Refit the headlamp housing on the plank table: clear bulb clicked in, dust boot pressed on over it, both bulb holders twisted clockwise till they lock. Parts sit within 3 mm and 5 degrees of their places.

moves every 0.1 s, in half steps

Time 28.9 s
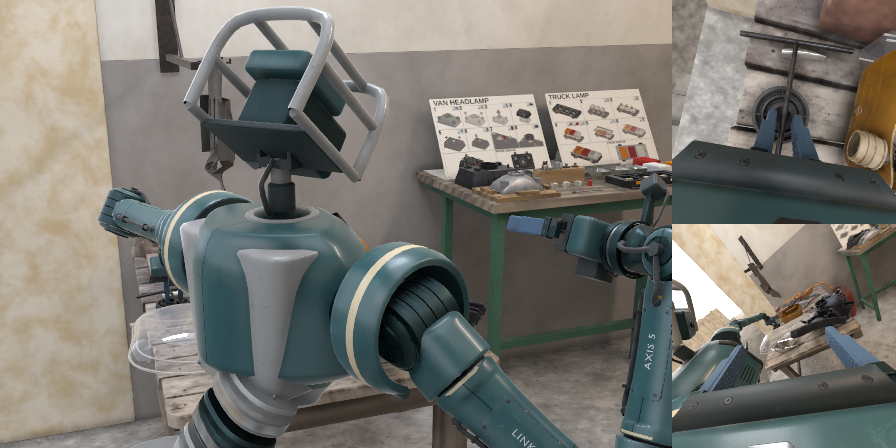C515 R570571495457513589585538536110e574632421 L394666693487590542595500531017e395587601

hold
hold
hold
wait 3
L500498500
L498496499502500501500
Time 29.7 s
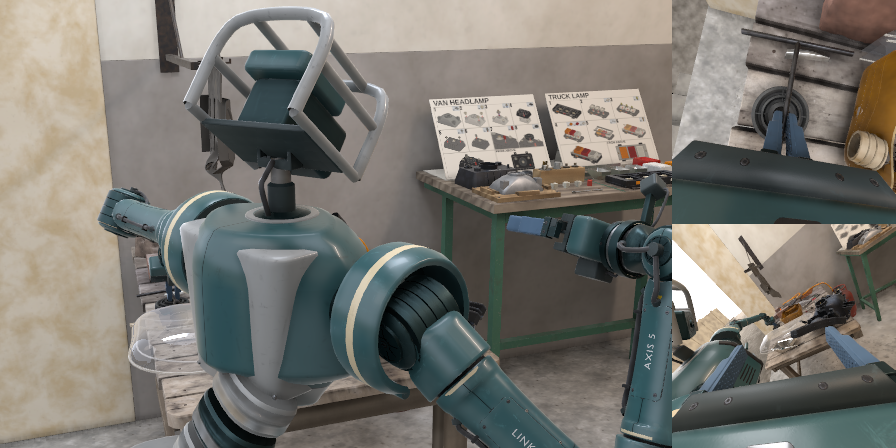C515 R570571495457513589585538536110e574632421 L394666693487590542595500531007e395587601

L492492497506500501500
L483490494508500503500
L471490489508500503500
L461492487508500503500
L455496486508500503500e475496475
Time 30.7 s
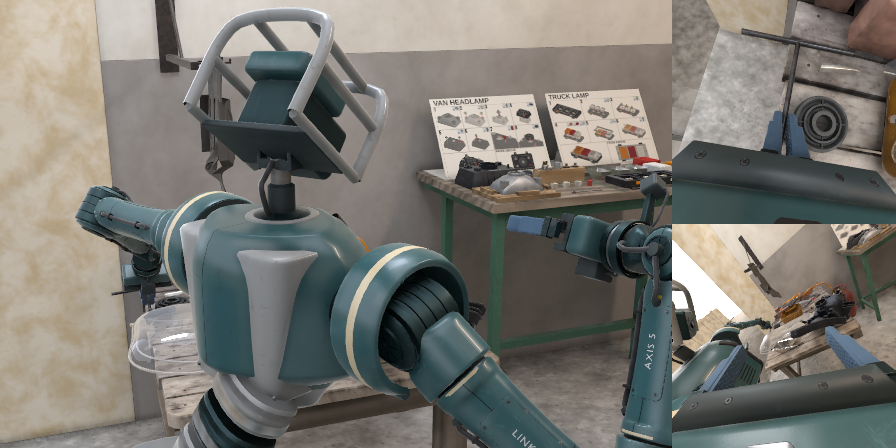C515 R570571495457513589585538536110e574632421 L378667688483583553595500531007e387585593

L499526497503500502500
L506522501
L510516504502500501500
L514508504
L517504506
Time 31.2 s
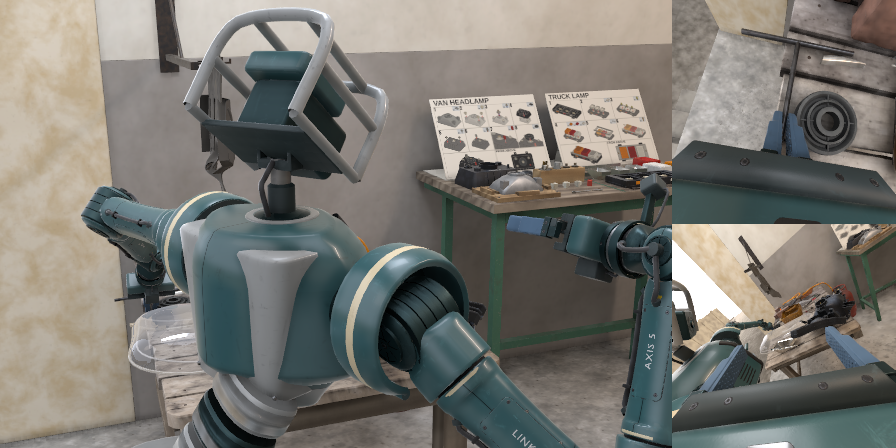C515 R570571495457513589585538536110e574632421 L380672688482582554595501531007e389586595

L521502508
L522500506
L523500505501502498500
L520500505
L517500506
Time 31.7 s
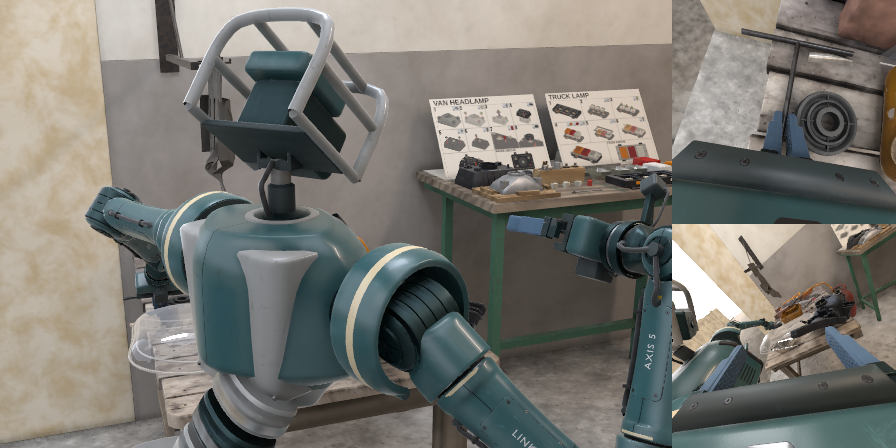C515 R570571495457513589585538536110e574632421 L386672690482582555595500531007e391586596

L512502503
L509502501498500499518
hold
L502500501500500500500
hold
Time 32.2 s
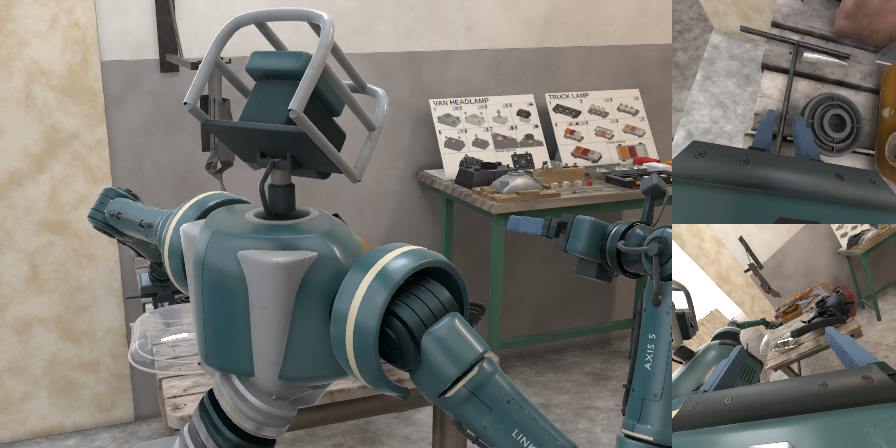C515 R570571495457513589585538536110e574632421 L387672691482582555595500531025e391586597

hold
L502494497500502500500
L505484496500504500500
L510472495500508500500
L516464493500512500500
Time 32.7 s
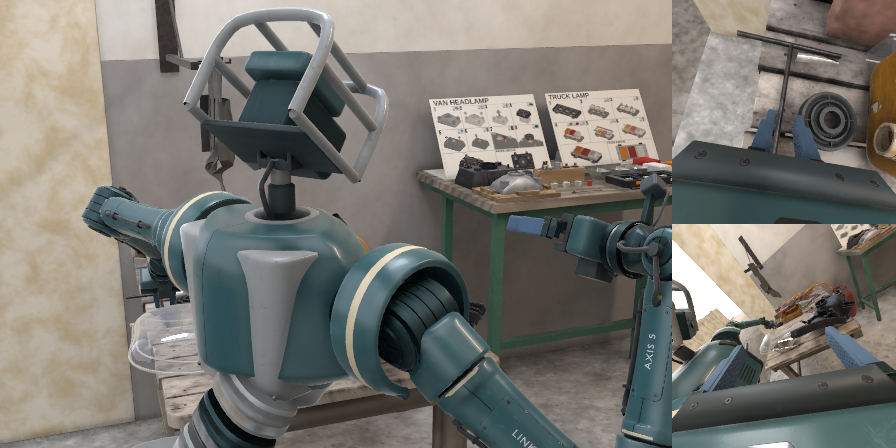C515 R570571495457513589585538536110e574632421 L389668690484582555596500527025e389585595

L517454492500516500500
L520450491500516500500e474494470
L519458493500514500500
L514470492500510500500
L508482495500506500500
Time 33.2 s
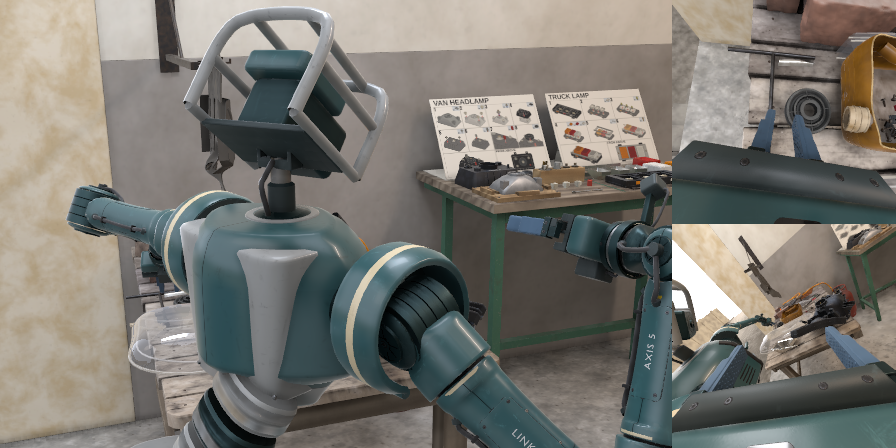C515 R570571495457513589585538536110e574632421 L393657687491582557599500515025e384583589

L504490498500504500500
hold
hold
L500500500
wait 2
L502486501500502500540
L504472500503504499540
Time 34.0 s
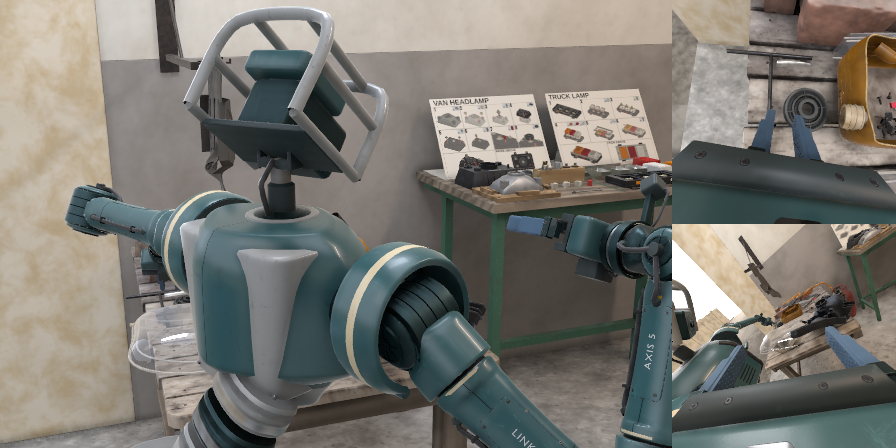C515 R570571495457513589585538536110e574632421 L393656687492582557599500513027e383583588

L508454498506510499540
L513440498507514500540
L515442498510520499540
L520458498512524500540
L521494496513526498534
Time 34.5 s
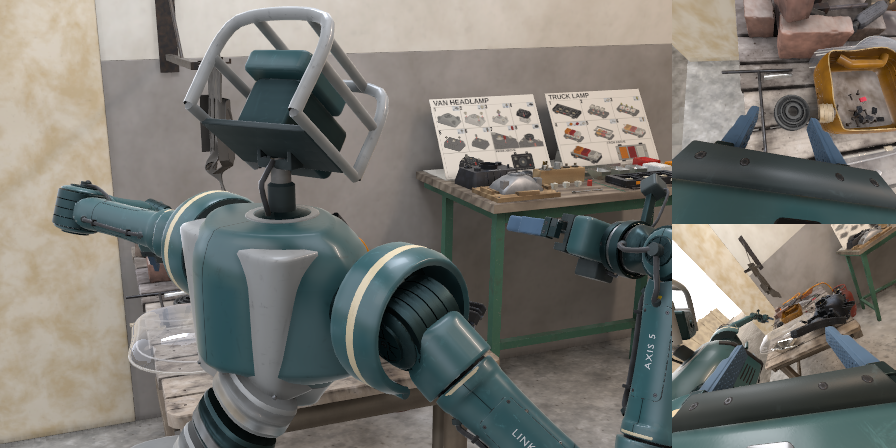C515 R570571495457513589585538536110e574632421 L397643687501577564600499499072e380581581

L521528496513526498500e493512489
L515556495510522499500e498516499
L512568496507516500500e504518509
L508560498506510499500
L506544499504508500500
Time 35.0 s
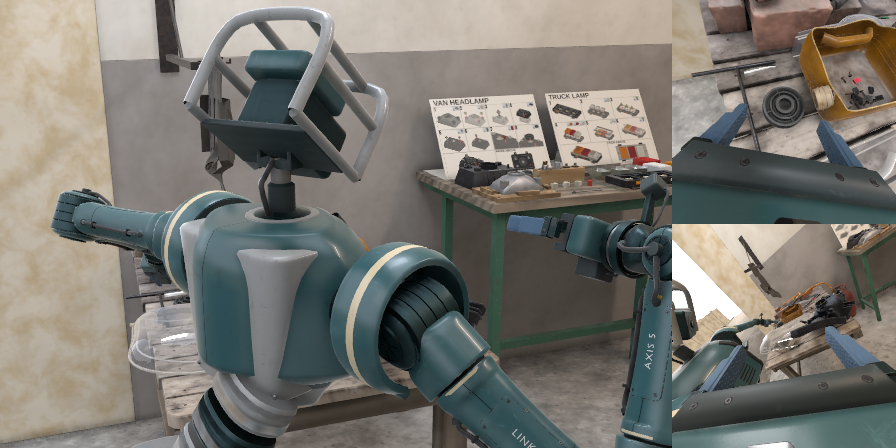C515 R570571495457513589585538536110e574632421 L401655686513571569598500481097e379584582

L503524499
L501512498500502500500
hold
hold
hold
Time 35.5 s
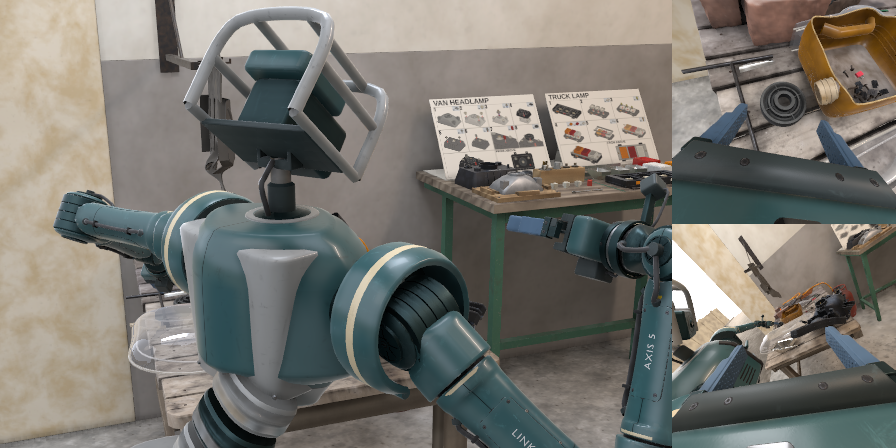C515 R570571495457513589585538536110e574632421 L401659686515571569598500479097e380585583

L502504504
L502510508
L504520517
L504528524
L505534529
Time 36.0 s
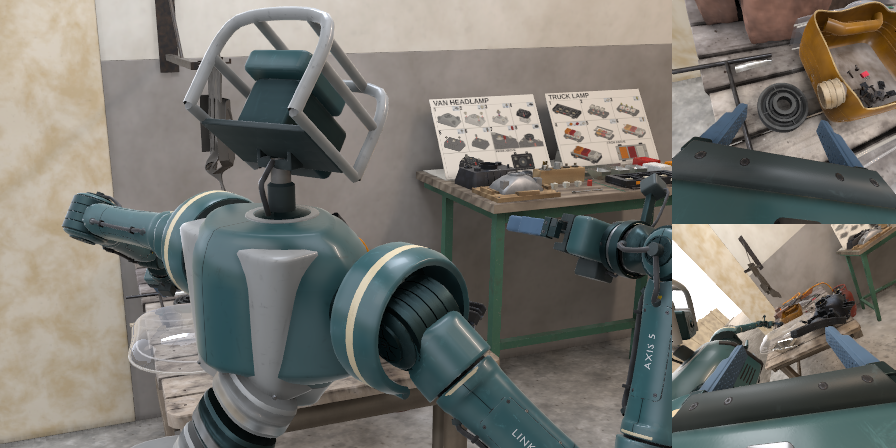C515 R570571495457513589585538536110e574632421 L402664690515571569598500479097e383586587

L506536532
L505532529
L505528526
L502520520500498500500
L502514515
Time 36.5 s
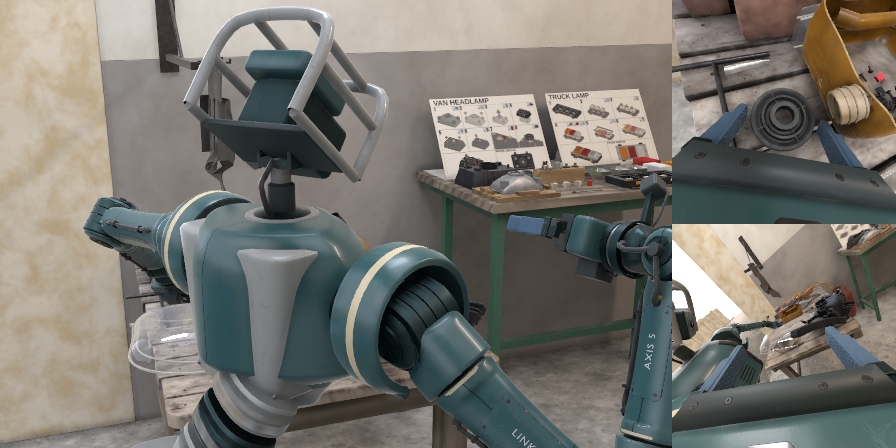C515 R570571495457513589585538536110e574632421 L404670696515571569598499479097e390591595

L499510509
hold
L499502502
hold
L499502502499500502497
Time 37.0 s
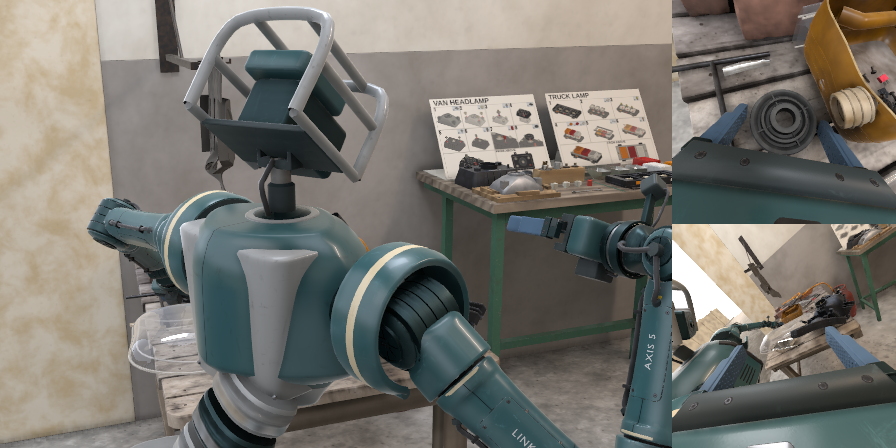C515 R570571495457513589585538536110e574632421 L404671698515571569598499479097e391592597

L499502502500500500496
hold
L499502502502500501497
hold
L500502500499498502497
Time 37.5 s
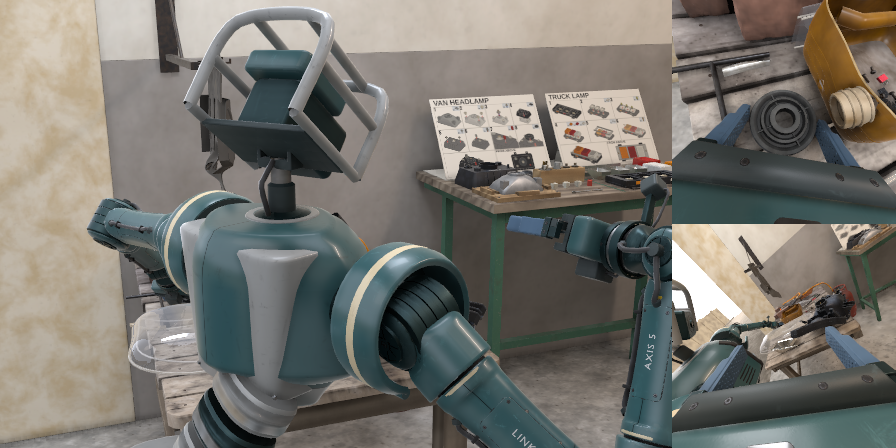C515 R570571495457513589585538536110e574632421 L404671698515570569598500479091e391592596

hold
L499502502500500500497
hold
L497502501500500500497
hold
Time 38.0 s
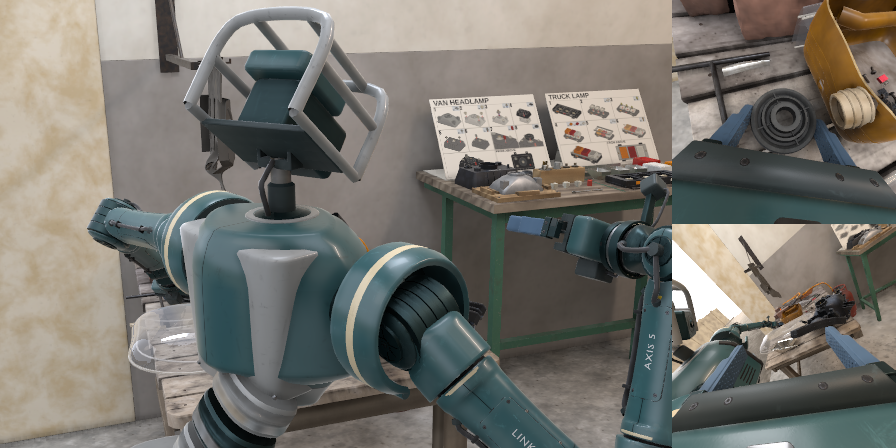C515 R570571495457513589585538536110e574632421 L404671698515571569598499480084e391592597

hold
hold
L499502502501500503497
L499502502501500503496
L500502500500500500508
hold
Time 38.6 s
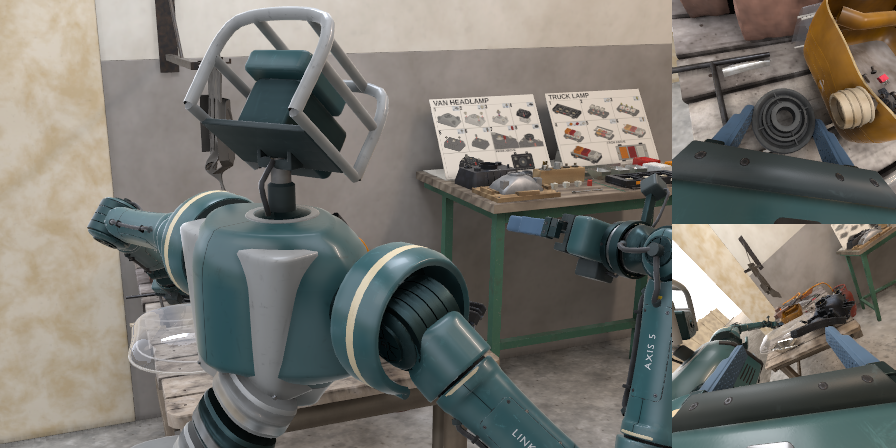C515 R570571495457513589585538536110e574632421 L404671698515571569598500479081e391592597

L499502502499500502508
hold
hold
L498500499
L497496501
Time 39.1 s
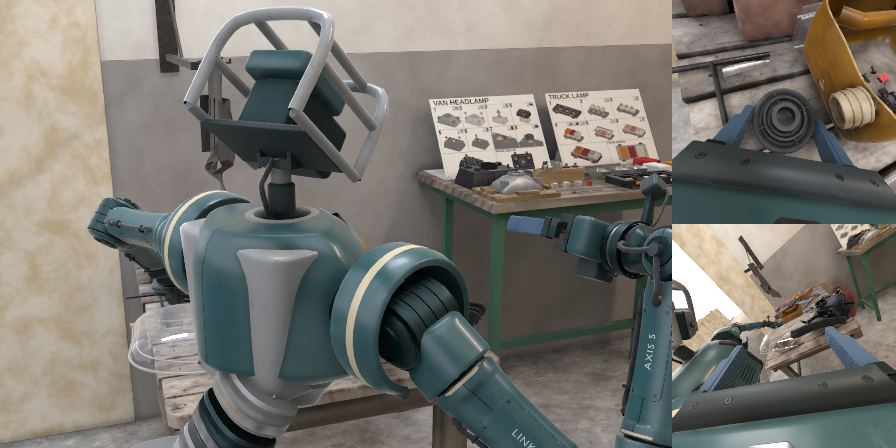C515 R570571495457513589585538536110e574632421 L404671698515571569598500479080e391591597

L497490501500500500508e497490501
L497486501
L493486496
L486486496
L480490495500500500508
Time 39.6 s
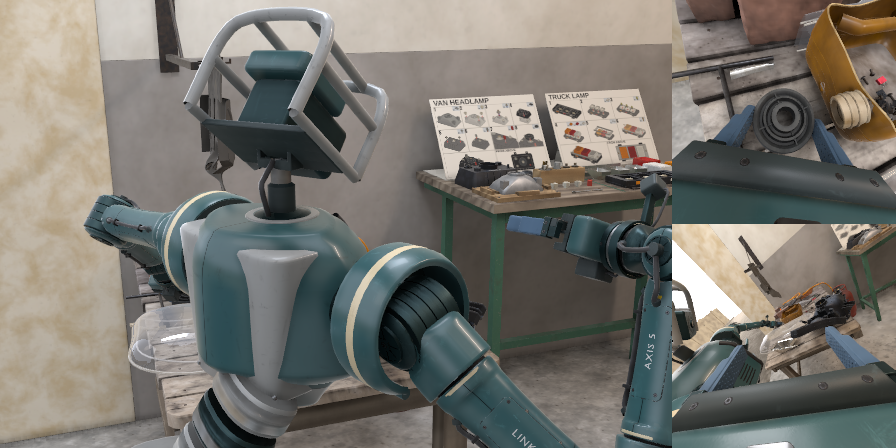C515 R570571495457513589585538536110e574632421 L402668697514571569598500479079e389590595

L478494494
L475496491
L475492491
L476482492
L483472494500500500508
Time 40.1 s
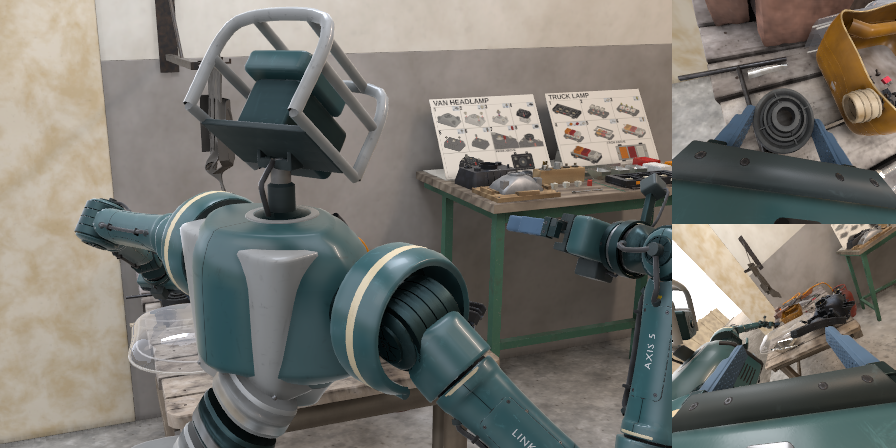C515 R570571495457513589585538536110e574632421 L396667695515571569598500479078e386590591

L490458496
L499446497
L513434494501504498500
L527428491501508498500
L546424486500512500500
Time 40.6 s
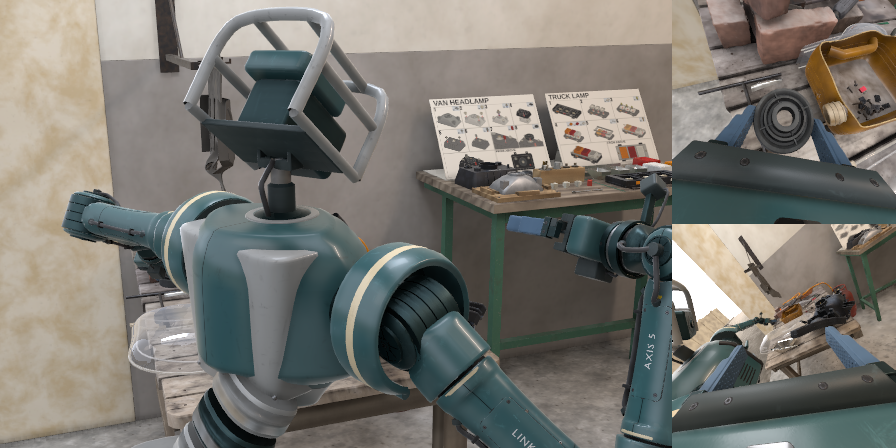C515 R570571495457513589585538536110e574632421 L396653694516571569597500478077e382585586

L563424482500516500508e485480474
L574422480501518498500e488486478
L576422479501518498500e490490482
L577422477500520500500
L580422477500520500500
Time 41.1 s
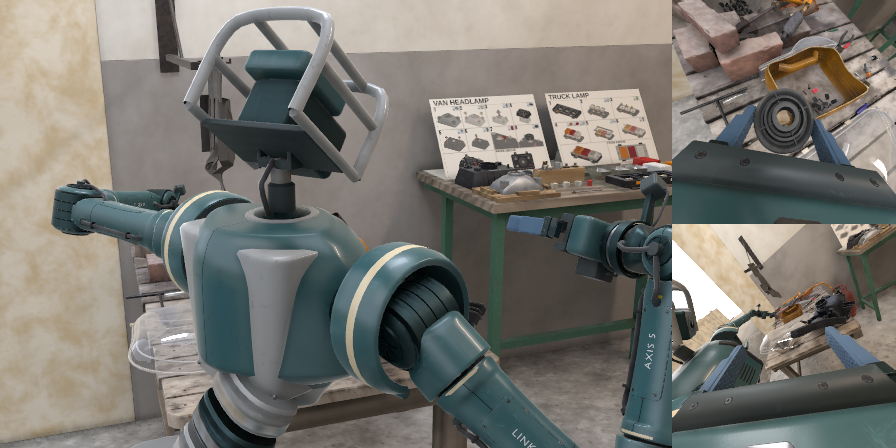C515 R570571495457513589585538536110e574632421 L413633688526571566593500464076e379580581

L580428477500520500500
L583434476501520498500
L590446473499522497500
L595458472498524499500
L602470469500526500500e515508526
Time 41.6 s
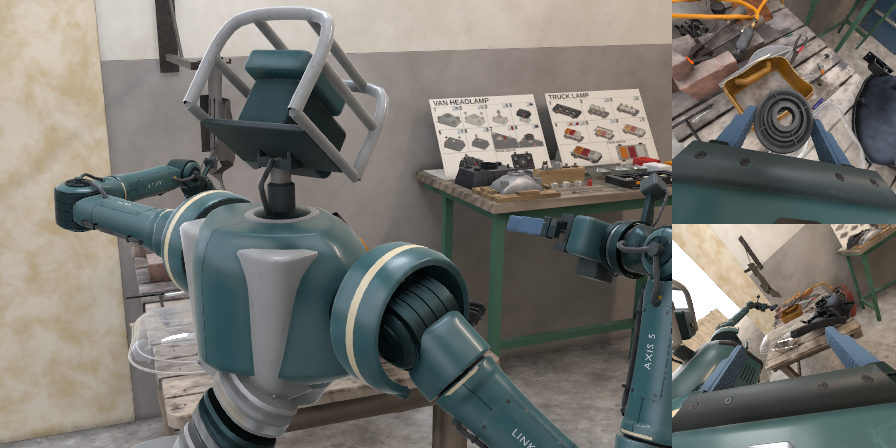C515 R570571495457513589585538536110e574632421 L438614681539571559583500445076e380579582

L607480467501528498500e517516529
L608484466501528498500
L609488464500526500500
L609492464500526500500
L609496464498528499500
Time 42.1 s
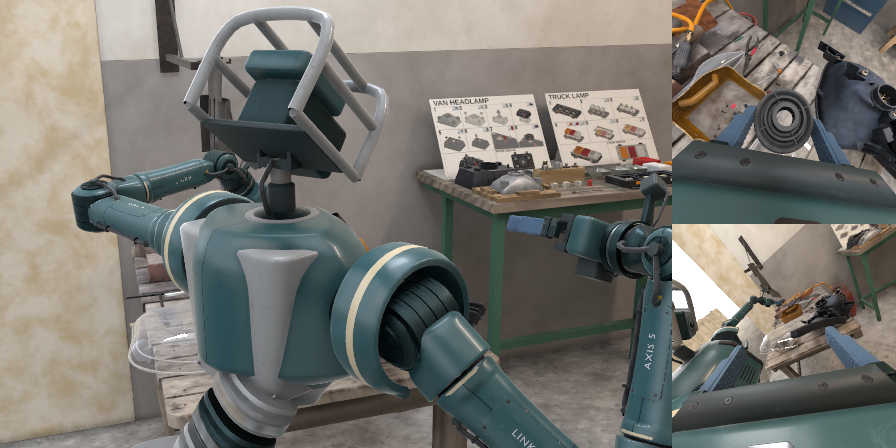C515 R570571495457513589585538536110e574632421 L466610672552570548567500426076e386581591

L608500466499528497500
L606502465501528498500
L608502463501528498500
L608504463500528500500
L608504463500526500500
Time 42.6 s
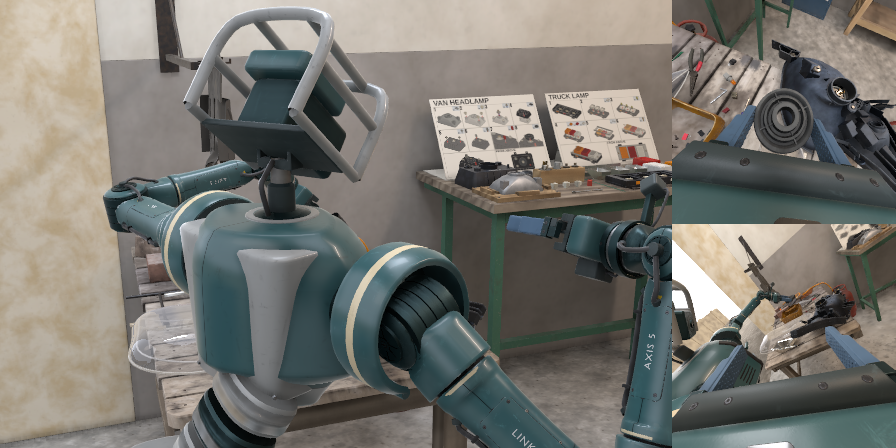C515 R570571495457513589585538536110e574632421 L495610663563570533546500411076e398586603

L608502463500526500500
L608500463501528498500
L606498465501528498500e575510542
L606496465501526498500e583508537
L605494464501526498500
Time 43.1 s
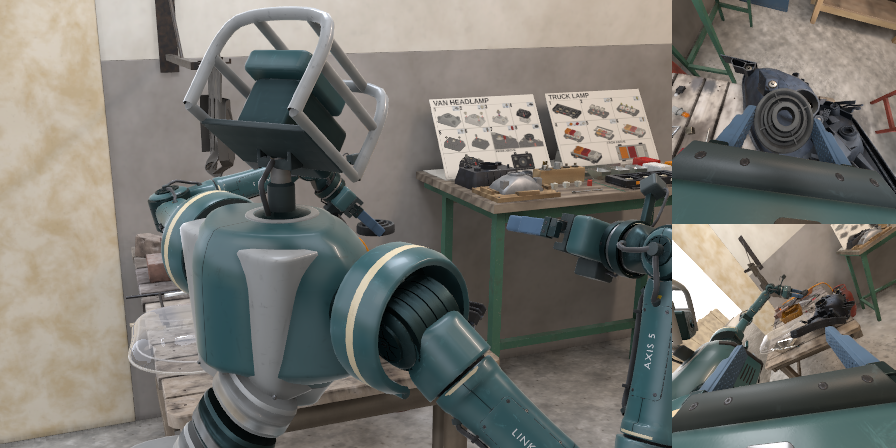C515 R570571495457513589585538536110e574632421 L520611654569570518525500403076e418590615

L594508466498524499500
L581520472500520500500
L558534479500516500500
L537544485501510498500
L519546493
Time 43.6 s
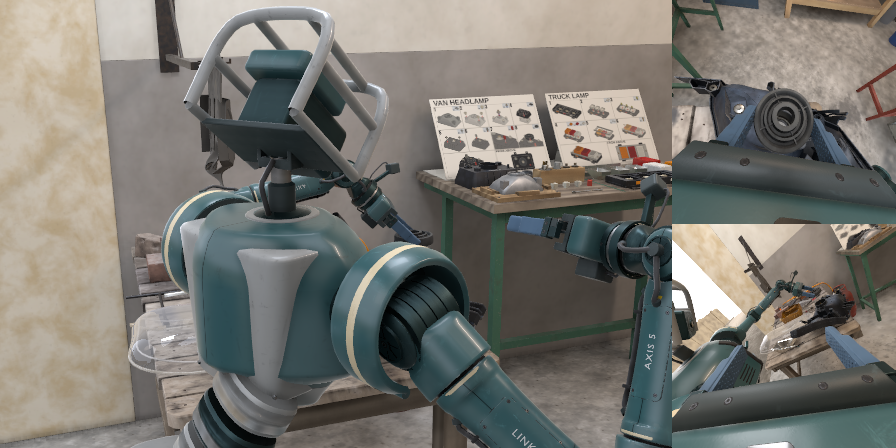C515 R570571495457513589585538536110e574632421 L541615647572570505507500400076e433594619

L507542497500502500500
L500528500
L498516499
L498506499
hold
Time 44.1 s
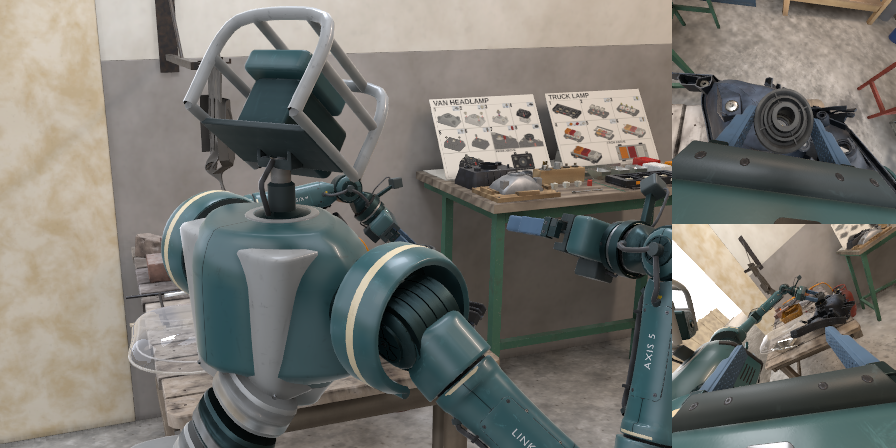C515 R570571495457513589585538536110e574632421 L543623646572569504505500400076e433596619

hold
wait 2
L500502500
L500508500500498500500
L499514502
L499520502502498501500
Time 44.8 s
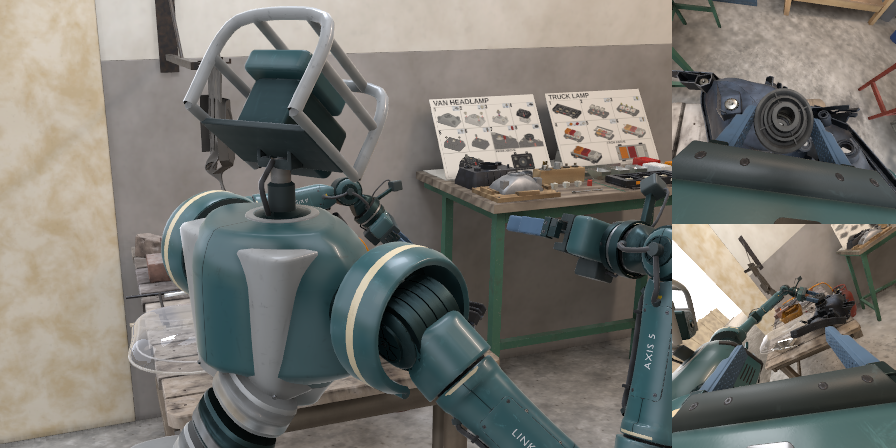C515 R570571495457513589585538536110e574632421 L543625646572570505506500400076e433597619

L499524502
L500526500
L500526500
L500522500
L500516500500500500508
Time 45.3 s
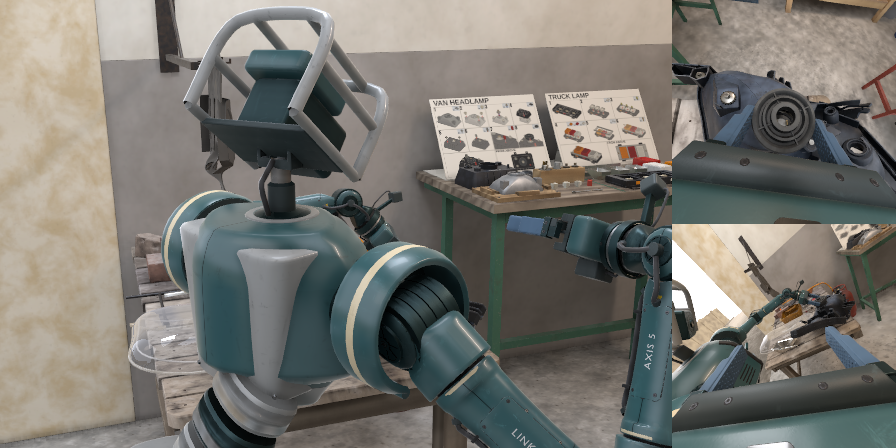C515 R570571495457513589585538536110e574632421 L543631647571570505507501400080e433598618

L500512500500500500508
L500508500500500500508
L500502500500500500508
L500500500500500500508
L500500500500500500508
hold
L500500500500500500508
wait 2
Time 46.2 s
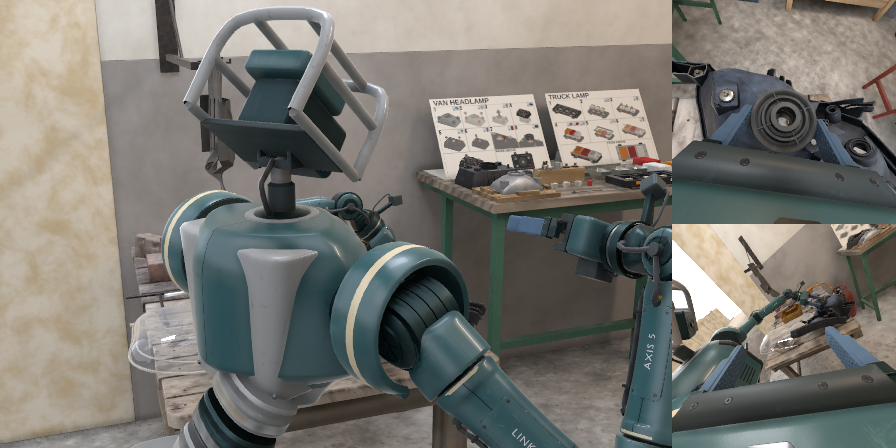C515 R570571495457513589585538536110e574632421 L543633647571570505507501400084e433599618

L500502500500500500490
L501504498
L501508498
L503510499503500499500
L504510500
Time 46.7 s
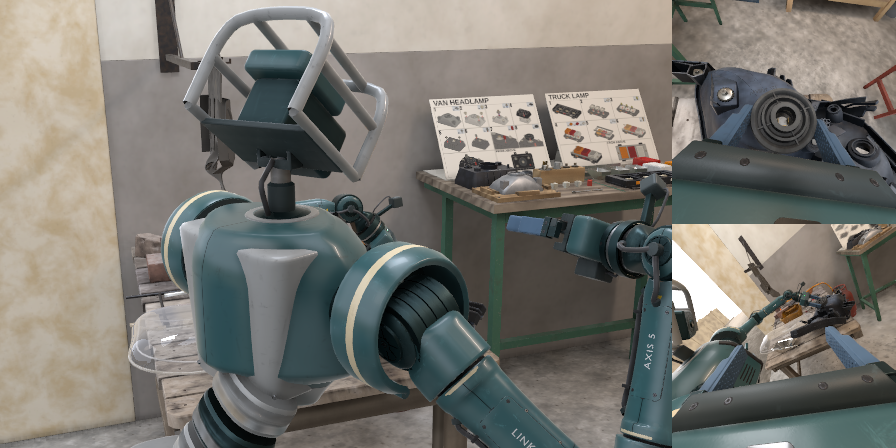C515 R570571495457513589585537536110e574632421 L543634647571570506507502400084e433599618

L504514500
L504518500
L504518500
L504520500
hold
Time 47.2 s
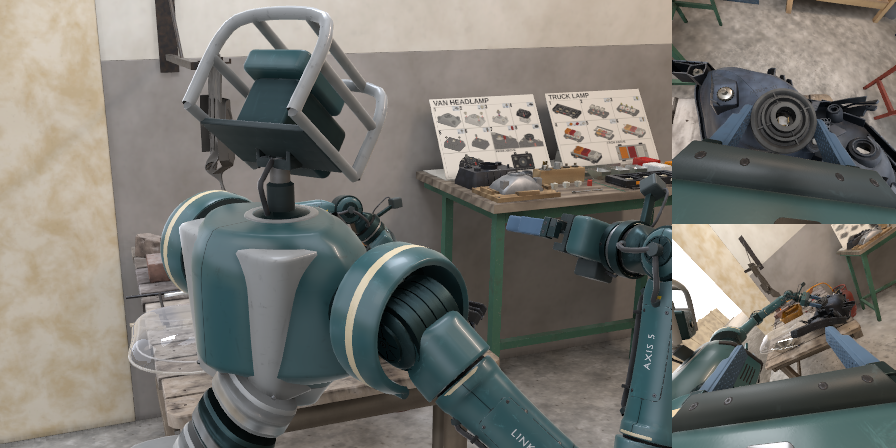C515 R570571495457512589585537536110e574632421 L543634647572569506507501400084e433600618

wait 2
L503516499
L503514499
L500510500
L498504499
L498500499
L498498499
L496496500
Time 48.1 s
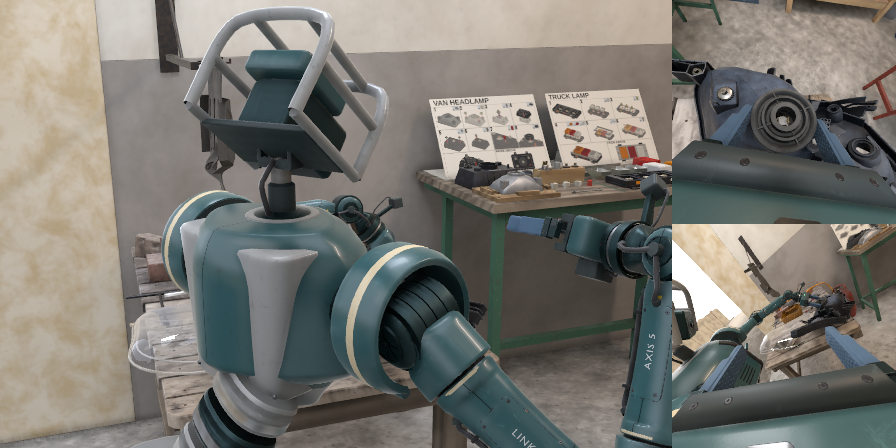C515 R570571495457513589585538536110e574632421 L543634647572569506507501400084e433600618

hold
L497494501
hold
hold
L500494500503502499518
hold
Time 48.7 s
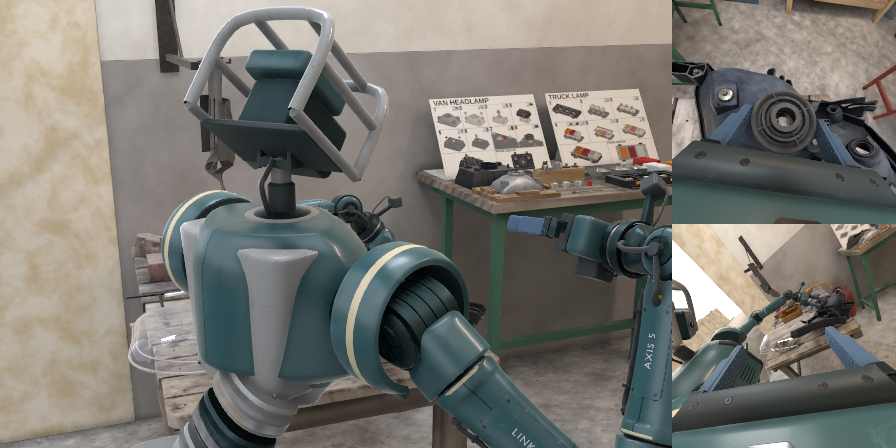C515 R570571495457513589585538536110e574632421 L543633647572569506507501400091e433600618

L498498499502500501500
hold
hold
hold
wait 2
R505502508497502498500 L500494500
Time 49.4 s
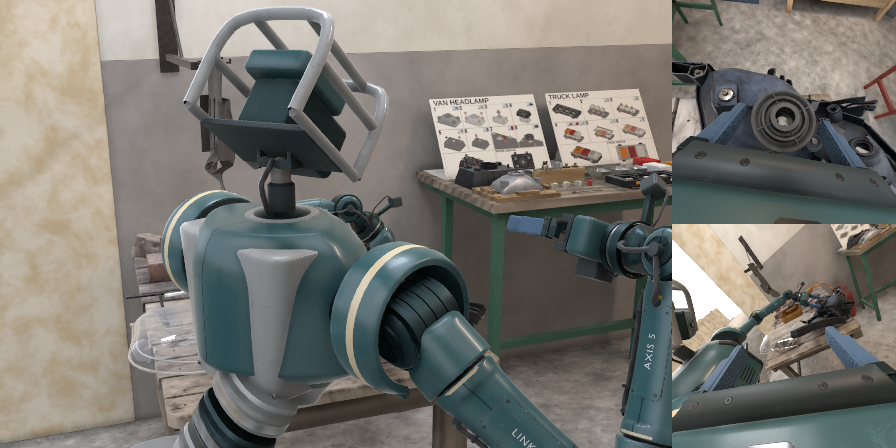C515 R570571495457513589585538536110e574632421 L543634647572569506507502400102e432599618

R511504516493506496500 L499486502
R522508530488510493500 L499472502
R529510541485514491500 L497458501
R538514552480518487500 L494440499
R543516560476520485500 L491428495e492470502
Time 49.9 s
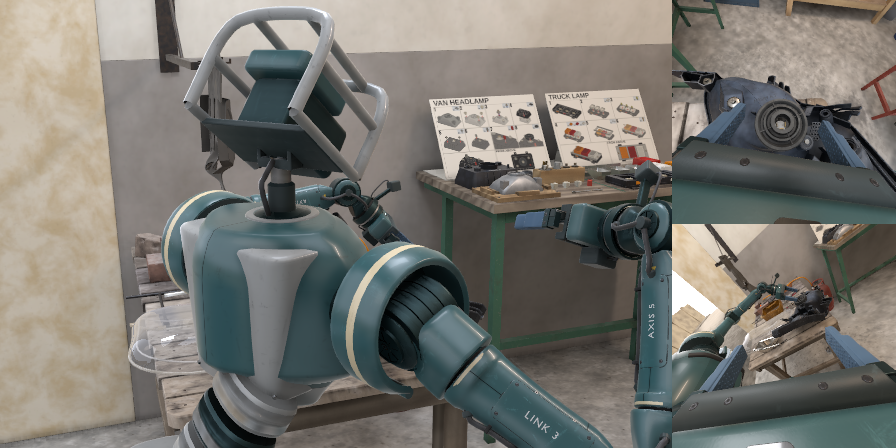C515 R577574506469529591592534521110e578622417 L542623646572569506507502400102e432597619

R545516561477520484500 L490424482
R545516561477522484500 L490428466500498500500
R545516556476522485500e531420507 L494444456497496501500
R545514553478520486500e539456543 L497462451497496501500
R545514556478520486500e546480571 L502478454
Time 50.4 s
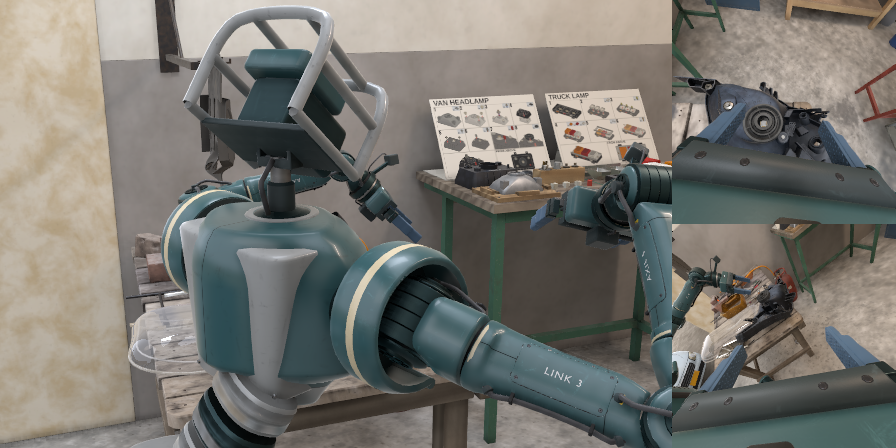C515 R587577519488548587597524500110e587602417 L540609638571570507509501400102e430590619

R544516558477522484500e545484587 L502488463500498500500
R545514561476522483500e542482592 L502496478
R545514561474522484500
R541512556476520485500 L501500498
R536510548481518486500
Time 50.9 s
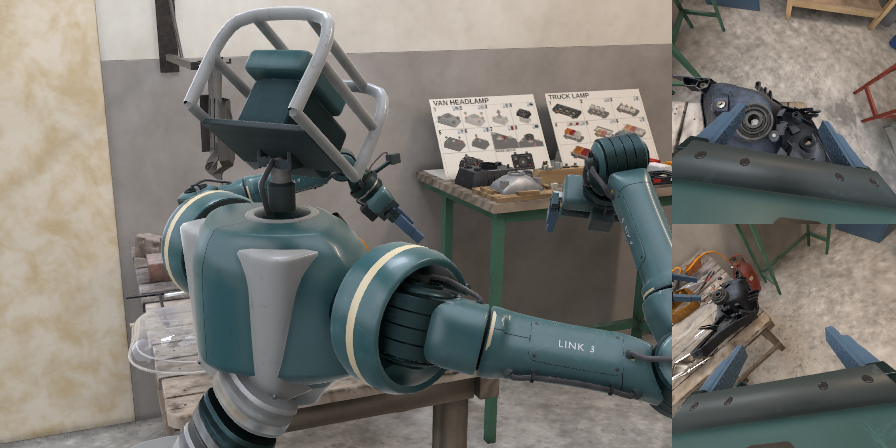C515 R600581536514567573597506476110e597597440 L540607632571570508510501401102e430590619

R527506536486514489500
R519504523490510494500
R509502512
R504502505498502499500
hold
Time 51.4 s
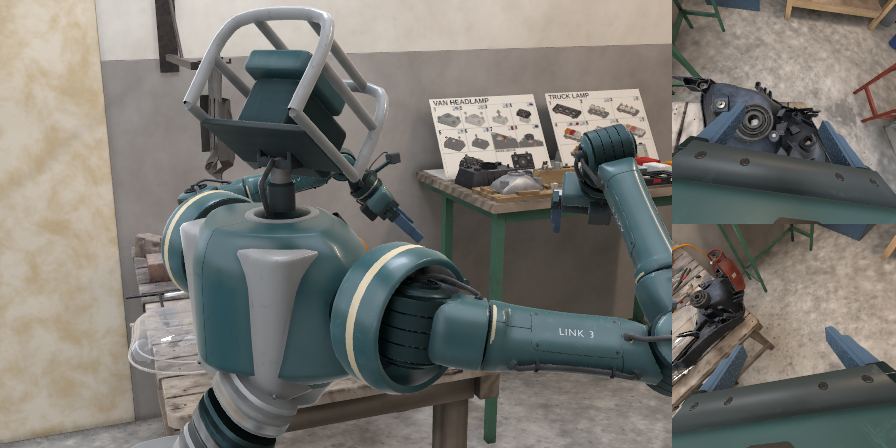C515 R604582540521571567595500470110e598595448 L540607632571570508510501401102e430590619

hold
hold
R498492499e500494500 L500494500e500494500
R498478499e500478500 L500480500e500480500
R500462500e499462502 L500462500e502464501
R500452500e501454503 L500450500e502454501
